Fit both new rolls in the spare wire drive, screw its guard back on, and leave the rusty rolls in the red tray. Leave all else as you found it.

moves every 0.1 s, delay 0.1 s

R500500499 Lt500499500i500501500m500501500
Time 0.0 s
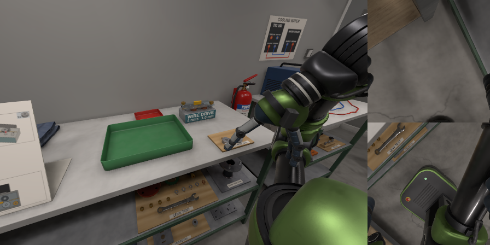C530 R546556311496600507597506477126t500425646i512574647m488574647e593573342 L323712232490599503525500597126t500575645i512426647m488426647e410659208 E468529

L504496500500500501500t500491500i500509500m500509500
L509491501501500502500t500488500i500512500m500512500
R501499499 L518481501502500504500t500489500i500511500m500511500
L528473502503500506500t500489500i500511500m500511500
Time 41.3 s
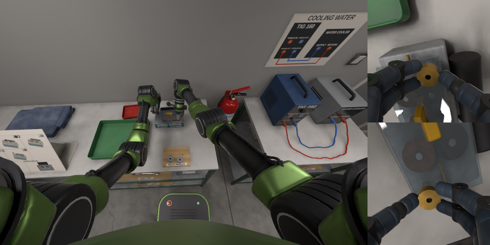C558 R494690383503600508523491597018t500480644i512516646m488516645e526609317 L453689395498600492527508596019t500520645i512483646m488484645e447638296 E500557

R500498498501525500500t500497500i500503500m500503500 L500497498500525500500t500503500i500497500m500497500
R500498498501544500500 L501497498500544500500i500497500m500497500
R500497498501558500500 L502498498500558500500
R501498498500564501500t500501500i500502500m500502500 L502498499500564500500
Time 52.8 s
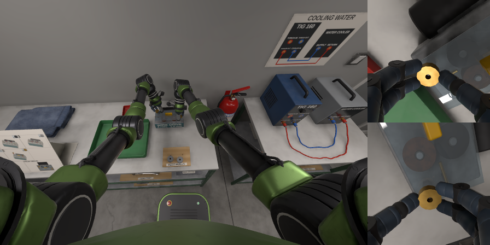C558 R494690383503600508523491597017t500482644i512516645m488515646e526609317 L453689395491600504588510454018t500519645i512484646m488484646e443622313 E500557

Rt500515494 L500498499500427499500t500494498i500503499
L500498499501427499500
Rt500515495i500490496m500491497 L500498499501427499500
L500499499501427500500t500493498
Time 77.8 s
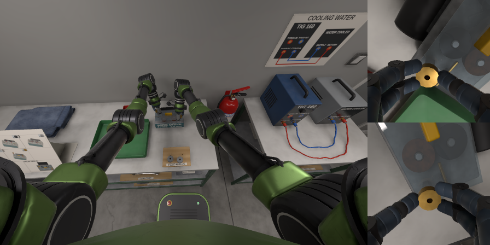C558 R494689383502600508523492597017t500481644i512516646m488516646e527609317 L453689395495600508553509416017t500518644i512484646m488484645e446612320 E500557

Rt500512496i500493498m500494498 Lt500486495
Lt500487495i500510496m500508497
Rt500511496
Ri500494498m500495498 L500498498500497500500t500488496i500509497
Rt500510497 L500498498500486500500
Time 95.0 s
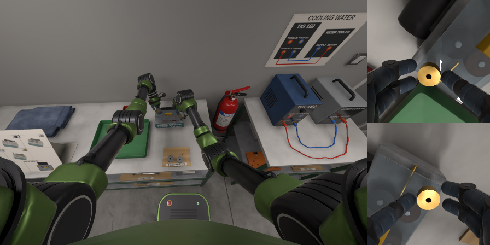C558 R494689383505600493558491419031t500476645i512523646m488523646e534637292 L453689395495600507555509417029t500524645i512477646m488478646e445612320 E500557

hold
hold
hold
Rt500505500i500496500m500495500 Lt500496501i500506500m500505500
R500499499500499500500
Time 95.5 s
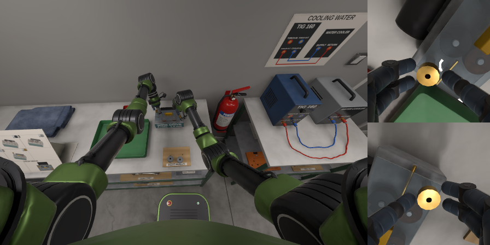C558 R494689383505600493557491418030t500476645i512523646m488523646e534637292 L453689395495600507554509416030t500524645i512477647m488477647e446612320 E500557

L500499498t500496500m500505500
R500499499500496500500t500501500i500501501m500499500 Lt500496499i500504499m500503499
R501499498500477500500t500507497i500497499m500496498 Lt500490496i500508497m500507497
R501499497499455500500t500514494i500490497m500490496 Lt500490496
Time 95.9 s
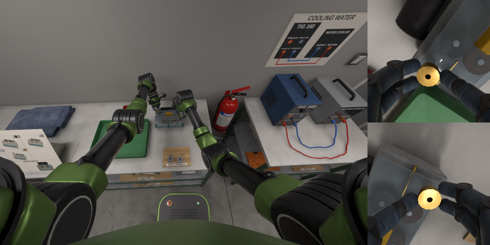C558 R494689383506600493559491420023t500479646i512520646m488519646e534637293 L453689395495600507554509416021t500520646i512482647m488482646e446612320 E500557

R500499497499438500500t500521491i500485495m500486495 Lt500491497m500505499
R500498497500430501500t500522490i500487495m500486495 Lt500490497i500508498m500506499
R500498497500427501500t500522490i500487495m500486495 Lt500487495i500510497m500508498
R501497497500426501500t500521491i500488495m500487495 Lt500486494m500508497
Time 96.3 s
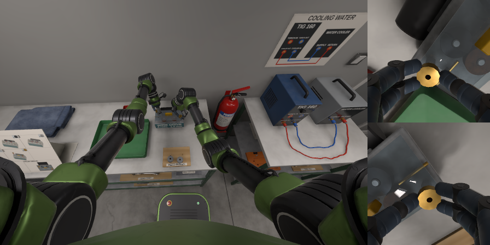C558 R494689383510599498596490473017t500482644i512516645m488515645e535633298 L453689395495600507554509416018t500519645i512484646m488484646e446612320 E500557

R501497498499426501500t500520492i500488496 Lt500487495
R501497498499426501500m500488496 Lt500488496i500509497m500506498
R501497498499426501500
R502497498499428501500t500518493i500489496
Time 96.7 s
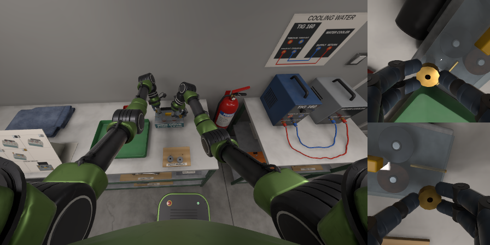C558 R494689383509599506584490553017t500482644i512516645m488516645e532623308 L453689395495600507554509416018t500519645i512483646m488484646e446612320 E500557

R502497498498436501500t500517493 Lt500489496i500508497
R501497498498448500500t500517494i500490496m500489496
R501497497499466500500t500516494 Lm500506498
hold
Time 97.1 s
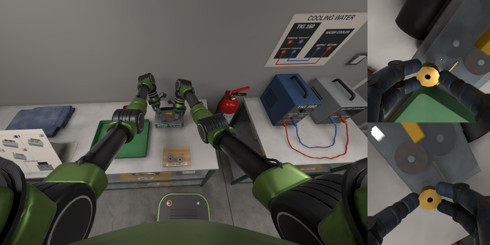C558 R494689383503600508532491594017t500482644i512516645m488516645e527611316 L453689395495600507554509416018t500519645i512483646m488484646e446612321 E500557

R501497497500493500500t500515494i500491496m500490496 Lt500491498i500507498m500504499
Lt500490497m500505498
R501498498 Lt500489496i500508497m500506498
Lt500490496i500507497
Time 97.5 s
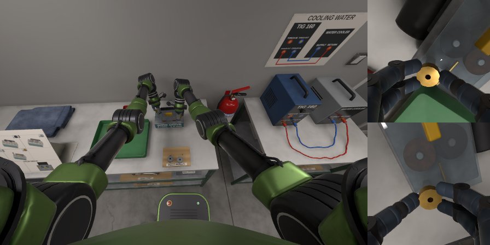C558 R494689383502600508522491597017t500482644i512517645m488516645e527610316 L453689395495600507554509416018t500519645i512483646m488484646e445612320 E500557

Rt500516494i500489497m500488496 Lt500492498i500506498m500504499
L500498498500498500500
L501498498500487500500
L501498499500472500500t500493497i500505498
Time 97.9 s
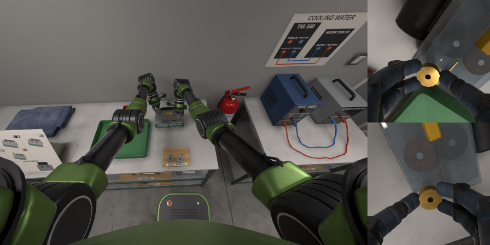C558 R494689383502600508522491597017t500482644i512517646m488516646e527610316 L453689395495600507555509417019t500520645i512483646m488484646e445612320 E500557

L501497499500454500500t500493498m500504499
Rt500514495i500490496m500489496 L501497499501441500500i500504499m500503499
L501497499501432499500t500492498i500505499m500504499
Rt500513495i500491496m500490496 L501498499501428499500m500504498
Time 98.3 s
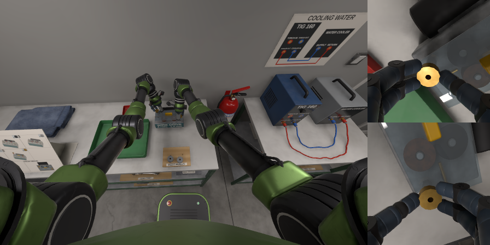C558 R494689383502600508522491597017t500482644i512516646m488516646e527610316 L453688395491600504588510454019t500520645i512483646m488484646e443622313 E500557

L500498499501427499500
L500499499501427499500t500493498i500504499m500503499
L500499499501427499500t500494498m500502499
Rt500515494i500490496m500489496 L500499499501426500500
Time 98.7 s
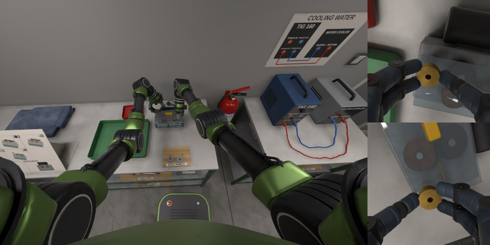C558 R494689383502600508522491597017t500482644i512516645m488516645e527610316 L453688395491600496594510533019t500520645i512483647m488484646e443632303 E500557

L500499500501426500500t500495498i500503498
L500499500502430500500i500503499
L500499500502450500500t500493498
L500499500502472500500t500490497i500506498m500505498
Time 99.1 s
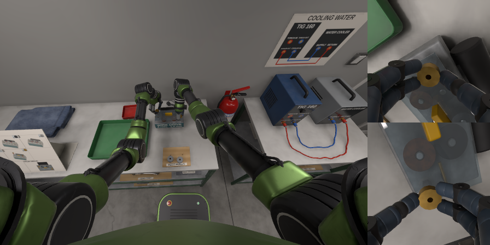C558 R494689383502600508522491597017t500482644i512516645m488516645e526610316 L453688395497600491541510591019t500520645i512483646m488484646e446637297 E500557

Lt500488496i500508497m500507498
Lt500490497
hold
Lt500491497
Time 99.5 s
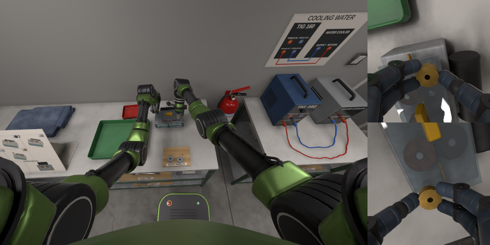C558 R494689383502600508522491597017t500482644i512516645m488516645e527610317 L453688395498600492526508596018t500519645i512483646m488484646e446638296 E500557

L501498498t500492497i500507498m500506498
R501497498 L501497498t500493498i500506498m500505498
R501496498 L500496498
R501495498 L500496499
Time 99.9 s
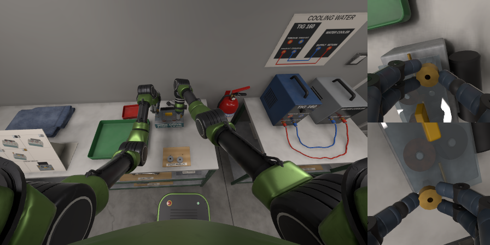C558 R494689383502600508522491597017t500482644i512516645m488516645e527610316 L453688395498600492526508596018t500519645i512483646m488484646e447638296 E500557

hold
L500497499
hold
hold
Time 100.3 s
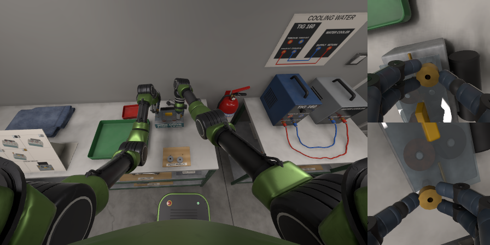C558 R494688383502600508522491597017t500482644i512516645m488516645e527610316 L453687395498600492526508596018t500519645i512483646m488484646e447638296 E500557

hold
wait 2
L501499499
hold
hold
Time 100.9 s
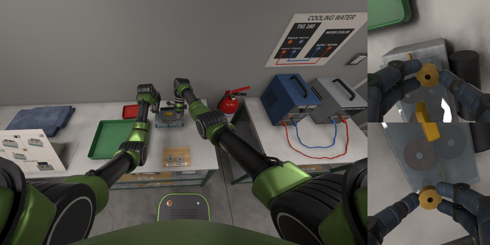C558 R494688383502600508522491597017t500482644i512516645m488516645e527610316 L453687395498600492526508596018t500519645i512483646m488484646e447638296 E500557

R501492498503500501500 L501491499
R500487498505500502500 L501483498
R500487498 L502474490500502501500
L504471482500504501500
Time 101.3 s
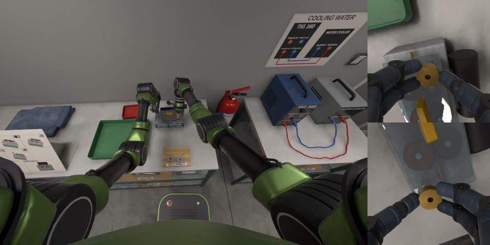C558 R494685383501599512522488597017t500482644i512517645m488516645e528616312 L453683395498600492527508596018t500519645i512483646m488484646e447638296 E500557

L504477482
hold
Ri500489496m500488495
hold
